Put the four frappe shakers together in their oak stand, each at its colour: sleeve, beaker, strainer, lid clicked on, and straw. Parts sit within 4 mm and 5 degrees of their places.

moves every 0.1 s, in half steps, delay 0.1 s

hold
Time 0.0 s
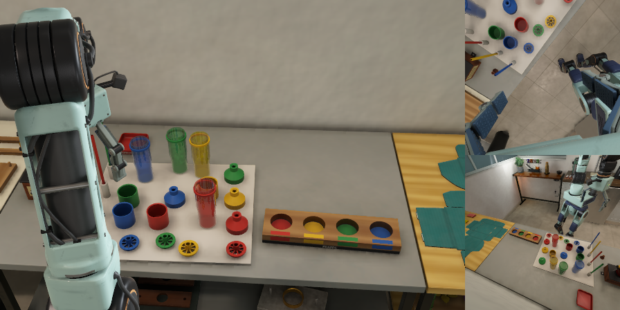C540 R427674456501600500576500435138e447572377

hold
hold
Re508500502
hold
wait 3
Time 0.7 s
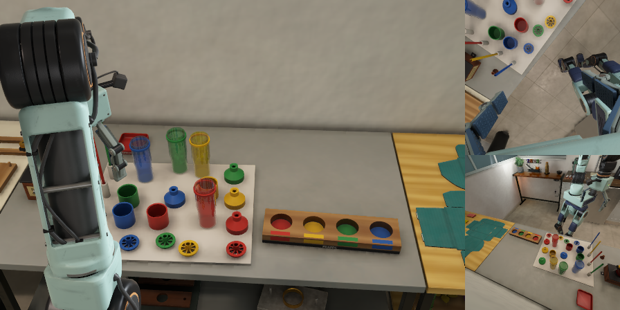C540 R427674456501600500576500435138e448572377

hold
hold
B507504500
B519512500
B533520500
B541524500
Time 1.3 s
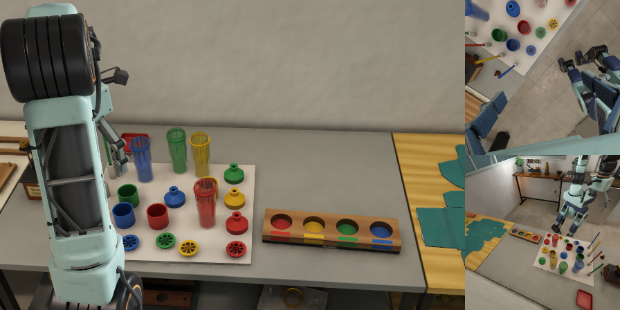C540 R428674465501600501576500435138e449572386

B544526500
B540524500
B530518500
B515509500
hold
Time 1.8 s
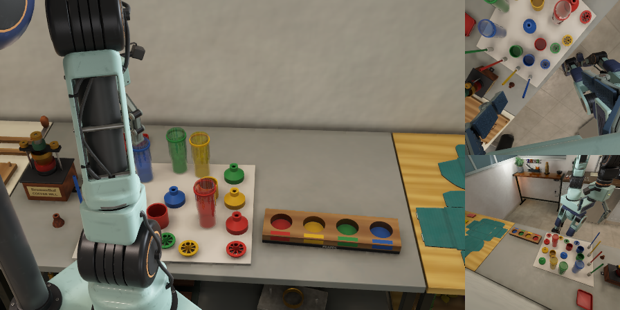C540 R432674486501600500576499435138e453572407

hold
hold
hold
hold
hold
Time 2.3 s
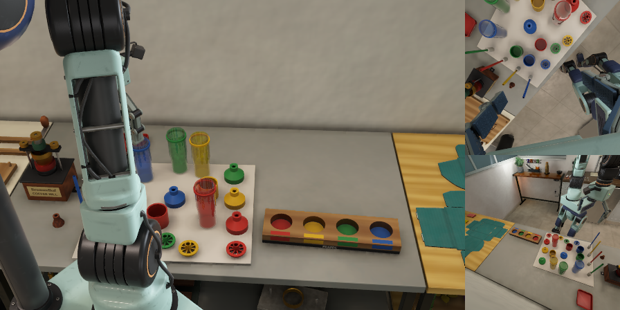C540 R431674485501600500576500435138e453572406

R492486509500496500460
R481474523500490500460
R471478538500482500460
R465496543500478500460
R471516538500478500460
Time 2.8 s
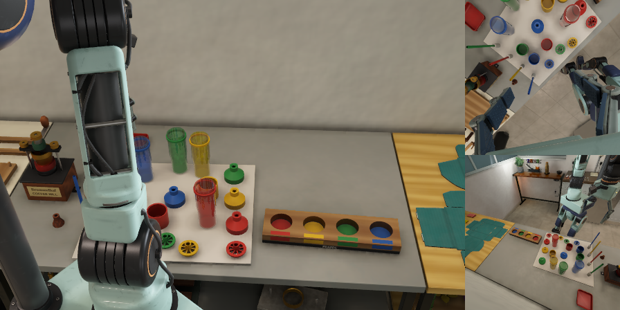C540 R426670492501600500583500445102e453574413

R480532525500480500465
R483538519501480502500
R483542519501478502500
R489566513501472502500
R497588506500466500500
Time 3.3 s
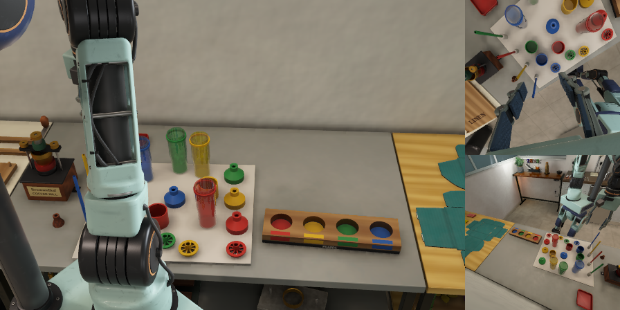C540 R421682498500600500593500464067e453578424

R501578502500474500500
R502554499501484502500
R501526497
R502508499
R500500500
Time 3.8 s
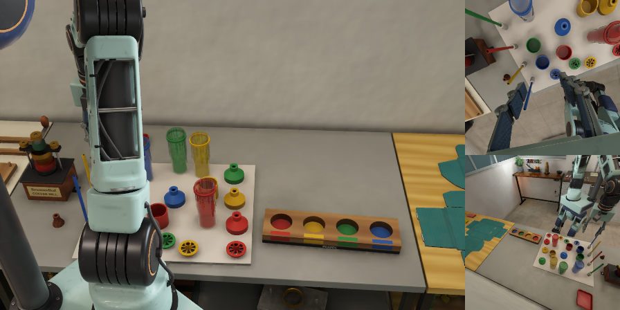C540 R421695498500600500598500478067e453581430

hold
R500504500
R499530498
R499558498
R499570498
R499568498
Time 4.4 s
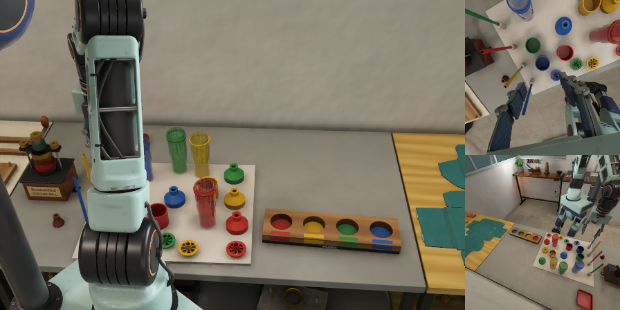C540 R421703498500600500597500478067e453584435

R499564498502500499500
R499564498
R499560498
R500556500
R500554500
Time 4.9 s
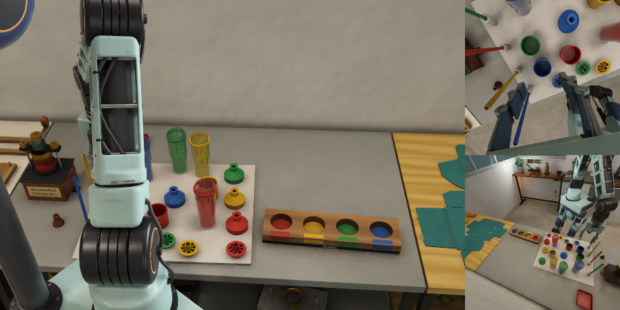C540 R421719498500600500597500478067e451589442

R499552498
R499550498
R500548500
R503544501
R500542500
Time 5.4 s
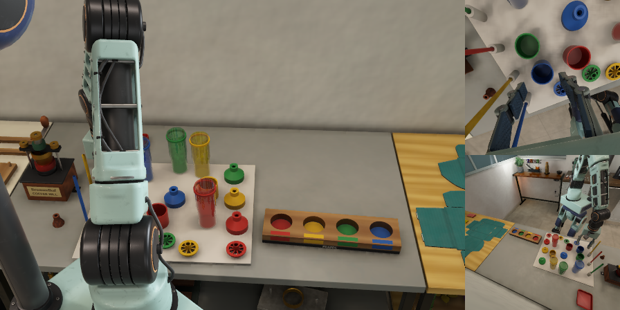C540 R421733498500600500597500478067e449596450

R499538498
R500536500
R500536500
R500532500
R500530500
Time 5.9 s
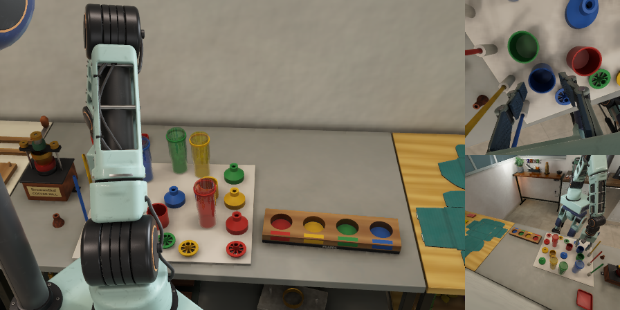C540 R421745497500600500597500478067e446603456

R502526499
R500516500
hold
hold
hold
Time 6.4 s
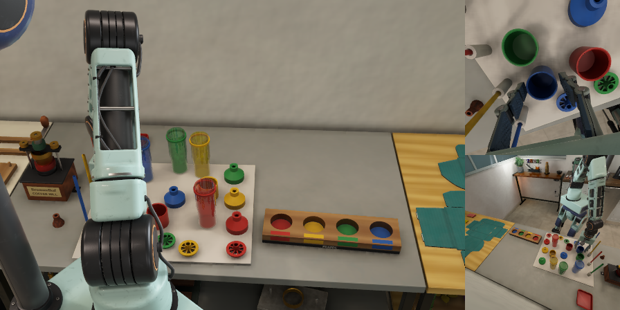C540 R421750498500600500597500478067e445606458

R500500500500500500483
hold
hold
hold
hold
hold
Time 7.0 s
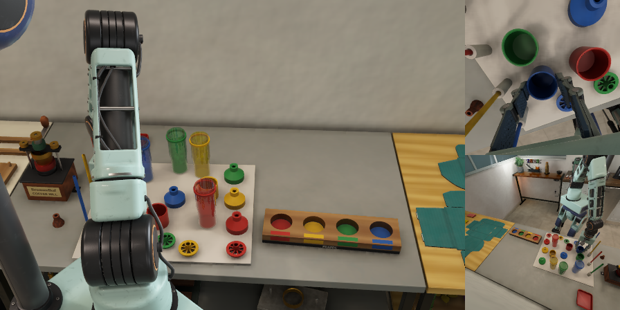C540 R421750498500600500597500478054e445606458

R502488499
R503466498
R513440490500502500500
R531422477500504500500e538442450
R555420463500506500500
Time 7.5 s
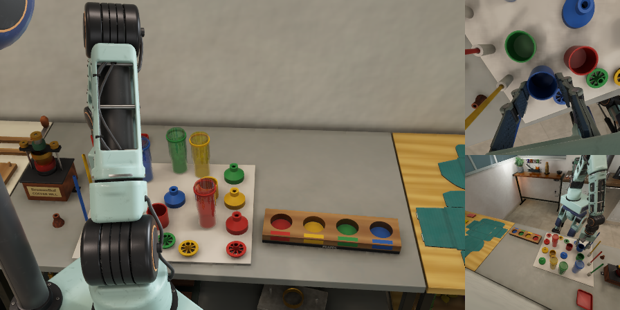C540 R424738495500600501597500476054e450597450

R572432453498506501500
R583450452497506499500
R593462453497508499500
R598474457497508499500
R602482461497508499500
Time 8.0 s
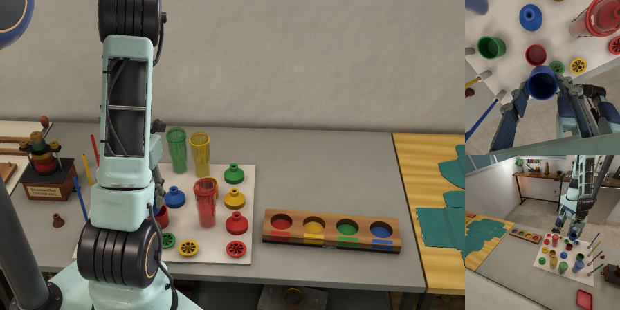C540 R447725483500600501595500470054e462584433

R607488470499510498500
R610492475500510500500
R609494481500508500500
R609498485499510498500
R611498488499510498500
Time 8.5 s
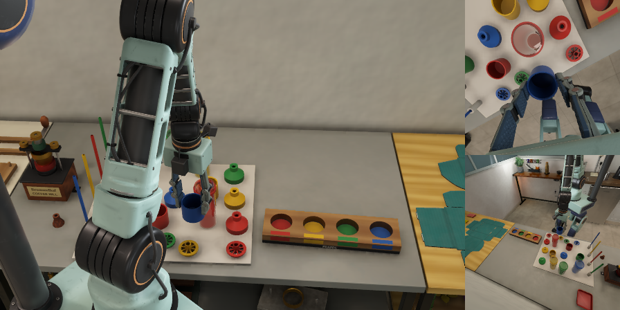C540 R477722476499600500592501462054e474581425

R611500491499510498500
R611500496501510497500
R614498501501510497500
R613496504500510500500
R610494506500510500500
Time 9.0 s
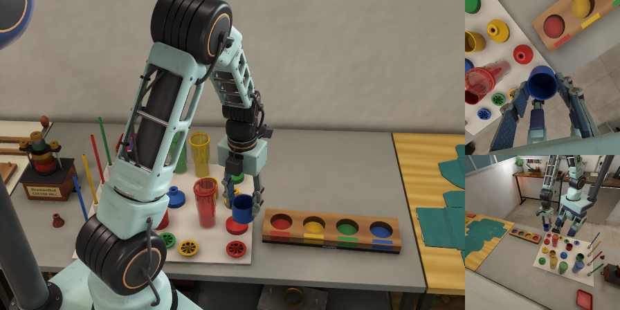C540 R504722474500600500589500454054e484584423

R609494508501510497500
R608494511501510497500
R609494513500510500500
R612494514500508500500
R612498514501508497500
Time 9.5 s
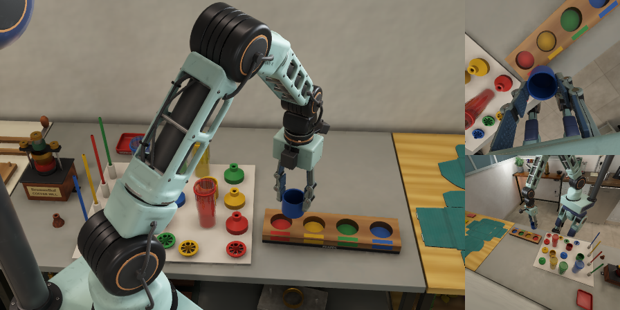C540 R535720477499600500584501446054e498591423

R610502515501508497500
R609506516501508497500
R611512512501508497500e555558507
R607520509502508499500
R606530508502508499500
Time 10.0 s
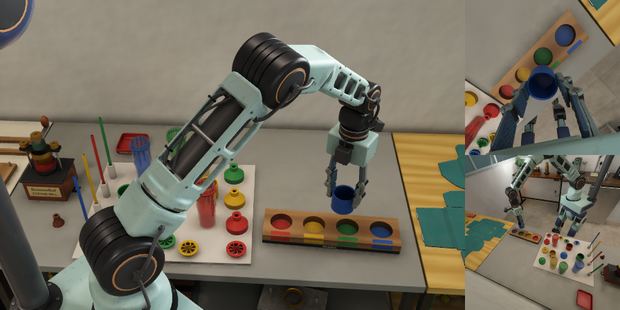C540 R565722480499600499580500440054e512604426

R599544507501506497500
R589558506501506497500
R568562505
R539558503501502497500
R515540503501502497500
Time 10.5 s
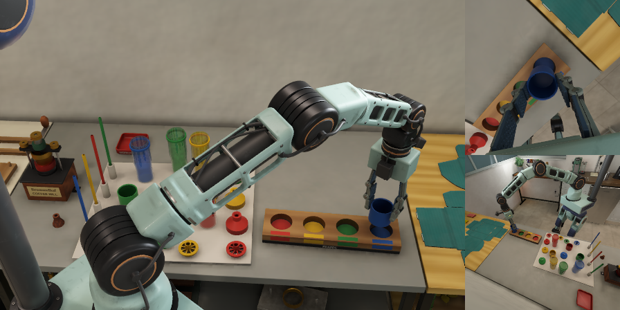C540 R588737481499600499576500436054e527632430

hold
hold
R498500501
hold
hold
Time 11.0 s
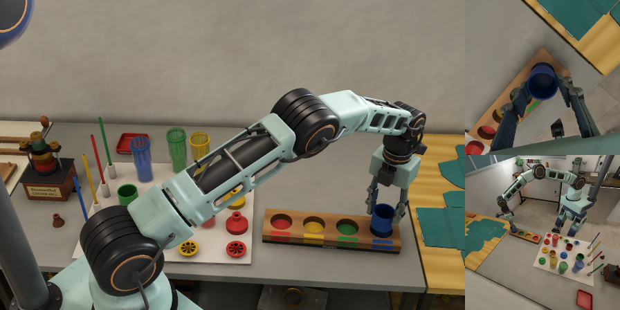C540 R589739481500600500576500435054e527633431

R503514501
R505528501
R503532501
R503528501
R500526500
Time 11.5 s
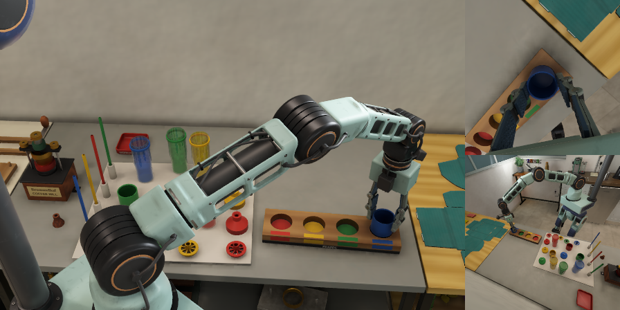C540 R589745481500600500576500435054e528637432

R500524500
R500514500
hold
R500504500
hold
R500500500
hold
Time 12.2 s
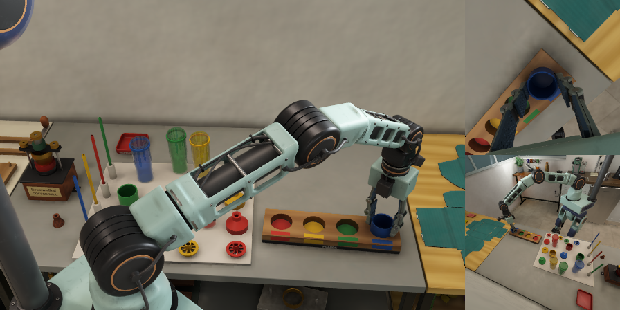C540 R589748481500600500576500435054e528640432

hold
hold
R500500500500500500513
hold
hold
hold
